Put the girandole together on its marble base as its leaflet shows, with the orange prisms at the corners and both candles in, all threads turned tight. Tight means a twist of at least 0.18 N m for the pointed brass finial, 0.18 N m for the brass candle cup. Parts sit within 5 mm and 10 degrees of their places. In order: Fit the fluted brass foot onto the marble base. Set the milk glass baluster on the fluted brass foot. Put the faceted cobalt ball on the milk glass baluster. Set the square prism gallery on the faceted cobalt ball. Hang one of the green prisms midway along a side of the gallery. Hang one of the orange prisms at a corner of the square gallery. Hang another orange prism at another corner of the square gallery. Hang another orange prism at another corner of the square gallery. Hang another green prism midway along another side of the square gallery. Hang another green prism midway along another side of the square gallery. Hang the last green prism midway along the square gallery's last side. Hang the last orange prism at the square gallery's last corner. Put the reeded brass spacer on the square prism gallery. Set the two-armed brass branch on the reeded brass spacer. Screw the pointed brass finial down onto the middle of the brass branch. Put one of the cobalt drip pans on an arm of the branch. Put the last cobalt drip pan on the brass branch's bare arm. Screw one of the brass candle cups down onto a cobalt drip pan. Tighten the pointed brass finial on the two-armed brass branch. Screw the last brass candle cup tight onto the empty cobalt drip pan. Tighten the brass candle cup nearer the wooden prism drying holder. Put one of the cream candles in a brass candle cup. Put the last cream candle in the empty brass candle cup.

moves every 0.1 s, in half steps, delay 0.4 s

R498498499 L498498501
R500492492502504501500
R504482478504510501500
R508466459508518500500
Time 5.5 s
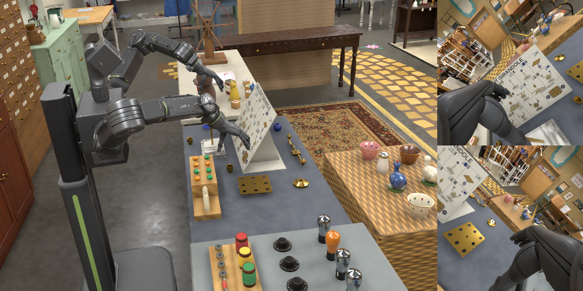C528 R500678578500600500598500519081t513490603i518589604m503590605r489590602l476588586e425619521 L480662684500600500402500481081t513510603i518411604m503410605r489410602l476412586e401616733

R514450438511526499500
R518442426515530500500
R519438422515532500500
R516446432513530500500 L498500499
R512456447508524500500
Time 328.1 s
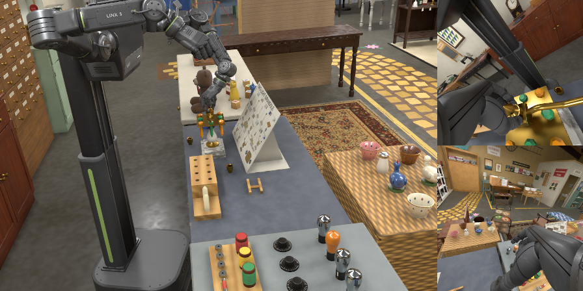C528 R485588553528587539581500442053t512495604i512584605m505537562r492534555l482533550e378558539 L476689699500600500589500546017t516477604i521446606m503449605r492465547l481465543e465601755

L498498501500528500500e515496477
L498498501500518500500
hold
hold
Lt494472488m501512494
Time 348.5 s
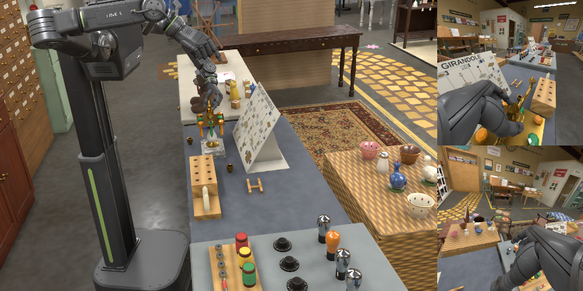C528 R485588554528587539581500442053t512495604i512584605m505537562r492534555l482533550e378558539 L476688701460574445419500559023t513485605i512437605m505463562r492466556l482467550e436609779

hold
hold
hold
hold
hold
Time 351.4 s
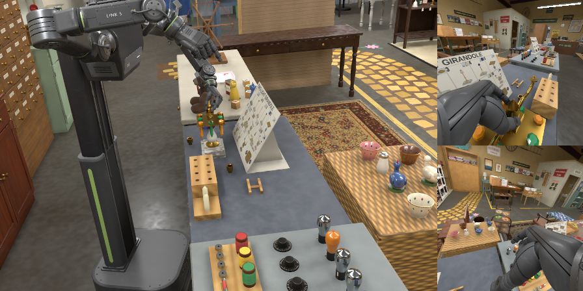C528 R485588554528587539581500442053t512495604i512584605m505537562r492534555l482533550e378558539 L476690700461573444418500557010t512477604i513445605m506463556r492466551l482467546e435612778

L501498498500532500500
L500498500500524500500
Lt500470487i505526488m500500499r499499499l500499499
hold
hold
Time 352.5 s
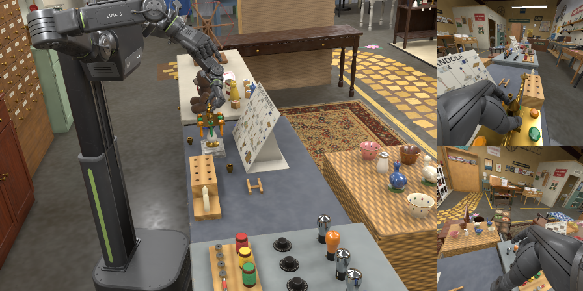C528 R485588554528587539581500442053t512495604i512584605m505537562r492534555l482533550e378558539 L477690700447573456436500577011t515477605i513446604m506462552r491464547l482465543e440615775

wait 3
L498498501500514500500
L498498499500524500500
L501498498500534500500t499470487i505527488
L501498498501536498500
L504498501501528498500
hold
hold
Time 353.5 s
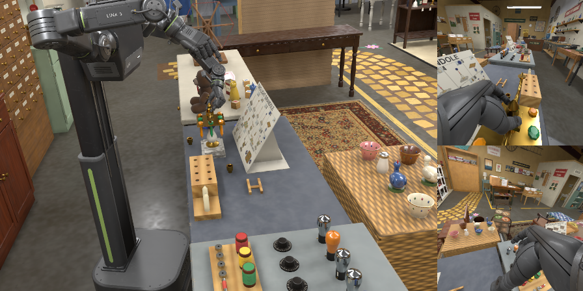C528 R485588554528587539581500442053t512495604i512584605m505537562r492534555l482533550e378558539 L476690699444573460442500581010t514477604i513446604m506462552r491464547l482465543e441616774

L503496503
hold
hold
L505498504500510500500
L508498502500518500500
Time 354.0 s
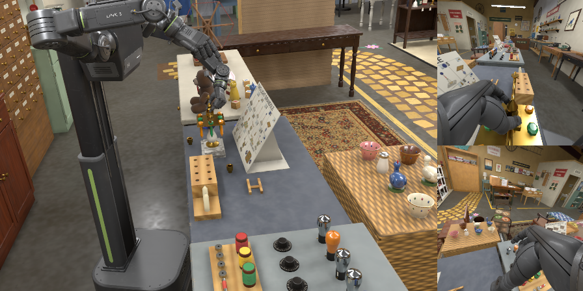C528 R485588553528587539581500442053t512495604i512584605m505537562r492534555l482533550e378558539 L476690699440573468454500589009t514476604i513446604m506462552r491464547l482465543e444618770

L508498502500526500500
L508498502500528500500e531502474
L506498502501522498500
hold
hold
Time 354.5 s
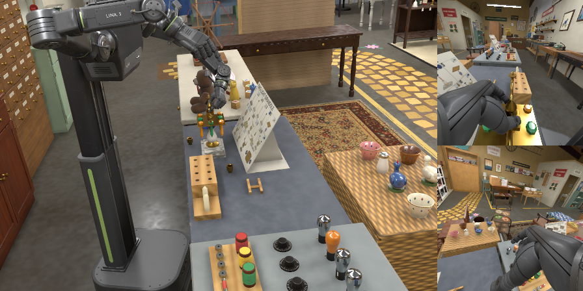C528 R485588553528587539581500442053t512495604i512584605m505537562r492534555l482533550e378558539 L476690699437573472459500591008t513476604i514447604m506462552r491464547l482465543e445618769

hold
Lt499471487i504525488
hold
Lt499478490i503520491
Lt498484494i502514495r500499499
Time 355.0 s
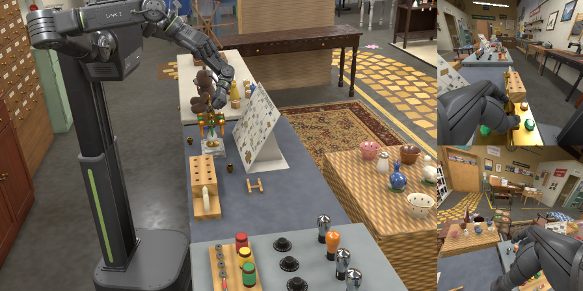C528 R485588553528587539581500442053t512495604i512584605m505537562r492534555l482533550e378558539 L476690699435573480470500595002t513471603i514451604m506462552r491464547l482465543e449619766

L503498503t497489496i501509497
L501498502t496493498i500505498
Lt496496499i498502499
L499498502t497497499i499501499m500500501r500500501
Lt498498500i499500500m500500502r500501502l500501501
Lt499499500i499499500m500501503r500501503l500501502
Lt499500500m500501504r500501503l501501503
Lt499499499m500501504r500501503l501501503
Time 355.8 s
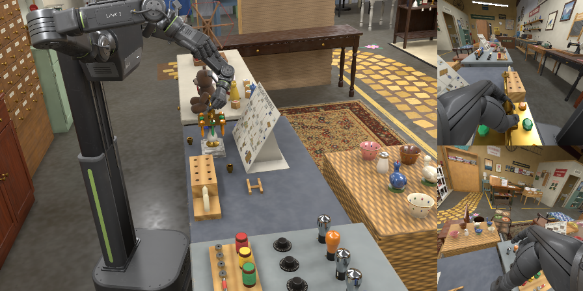C528 R485588554528587539581500442053t512495604i512584605m505537562r492534555l482533550e379558539 L475690699435573480471500596003t512472604i514451604m505462552r491464547l482465543e449618766

Lt499498499i500501500m500500504r500501503
Ll500500502
Lt499494499i500505499
Lt499494499m500500499l501500500
Lt499498500i500502500m500500499r500500499l500500499
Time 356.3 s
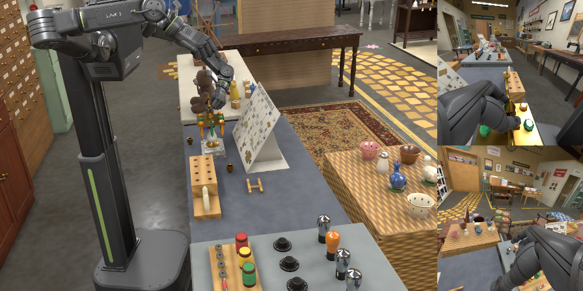C528 R485588554528587539581500442053t512495604i512584605m505537562r492534555l482533550e378558539 L475690699435573480471500596008t513476605i513447605m506464557r492465551l482466546e449618766

Lt500501500i500499500
Lt500502500i500498500
Lt500502500i500498500
Lt499502500i500498500
Lt499505499i500495499m500500501r500500501l500500501
Lt499509499i500492499m500500502r500500502
Lt500507500i500493500m500501503l501501502
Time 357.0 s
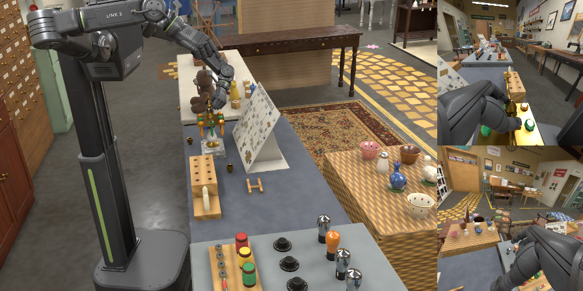C528 R485588554528587539581500442053t512495604i512584605m505537562r492534555l482533550e378558539 L476690699435573480470500596012t513478605i513444606m506463558r492466552l482467547e449618767

Lt500503500m500500503r500500502l501501502
Lr500500502l500500501
Ll500500501
L498498501l500500501
L498496499
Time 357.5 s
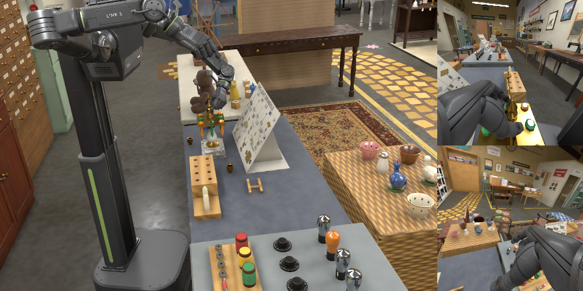C528 R485588554528587539581500442053t512495604i512584605m505537562r492534555l482533550e378558539 L476690699435573480470500595023t512486604i513437605m506464560r492466553l482467548e449618767

L500496500
L502494501
hold
L502494501
L501496502
L501496502
hold
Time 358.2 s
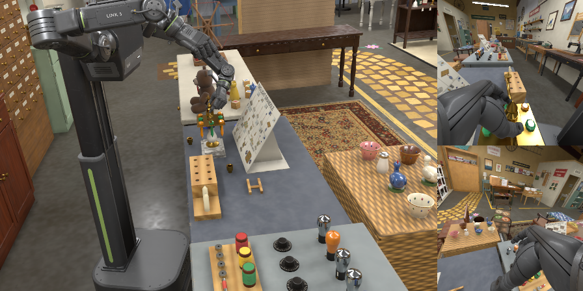C528 R485588554528587539581500442053t512495604i512584605m505537562r492534555l482533550e378558539 L476689699435573480470500595024t512486604i513435606m506463562r492466555l482467550e449618767

hold
hold
L498488499502500492500
L496478499505500483500
L494472500510502467500
L492470500513502456500
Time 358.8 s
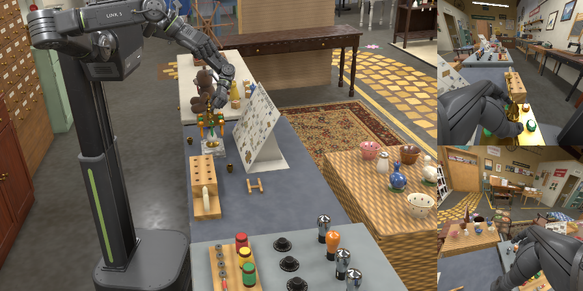C528 R485588554528587539581500442053t512495604i512584605m505537562r492534555l482533550e378558539 L477688700435573480470500595024t512486604i513435606m506463562r492466555l482467550e449618767

L489470501515502448500
L490470499517504444500
L490472499515504442500
L490472497515504442500
L488474499515504442500
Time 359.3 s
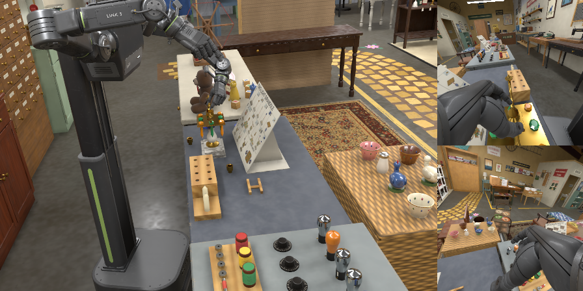C528 R485588554528587539581500442053t512495604i512584605m505537562r492534555l482533550e378558539 L477685700449585485471499596024t512486604i513435606m506463562r492466555l482467550e447613771

L488474497513504443500
L490480497508502459500
hold
hold
hold
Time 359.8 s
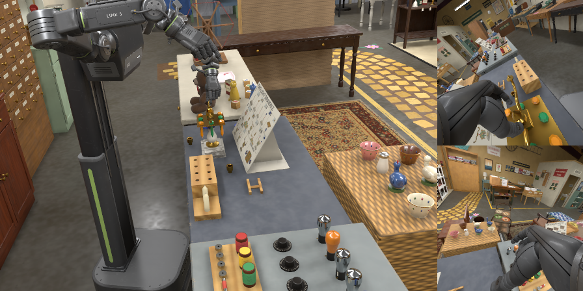C528 R485588554528587539581500442053t512495604i512584605m505537562r492534555l482533550e378558539 L476681700482598496473499596024t512486604i513435606m506463562r492466555l482467550e440605778

hold
hold
hold
Lt500503501i500496501m499500504
Lt500510501i502488501m499498518
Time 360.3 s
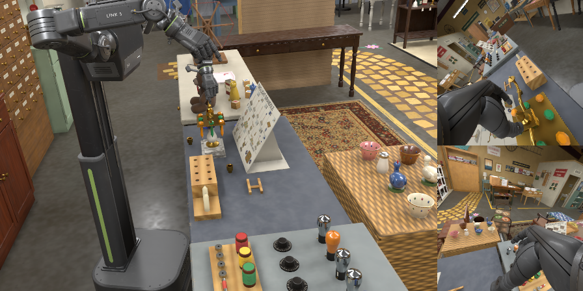C528 R485588554528587539581500442053t512495604i512584605m505537562r492534555l482533550e378558539 L476678700500600500473500596024t512486604i513435606m506463562r492466555l482467550e437603780

Lt500518500i504482500m499481536
Lt500520499i506484499m500454538
Lt500515498i505487498m501455524
Lt500508498m501469508
Lm501484500
hold
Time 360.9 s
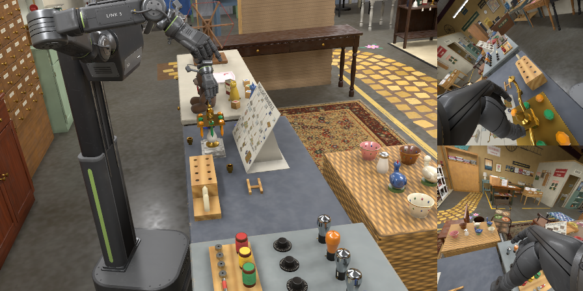C528 R485588554528587539581500442053t512495604i512584605m505537562r492534555l482533550e378558539 L476678700500600500473500596040t512495606i515424607m504461581r492466555l482467550e437603780

hold
L498500501t500494501i501502500m500501499
L498504501t500488501i501508500m500508499
L498506501t500484501i500511500m500511500
L498510501t500487500m500512500
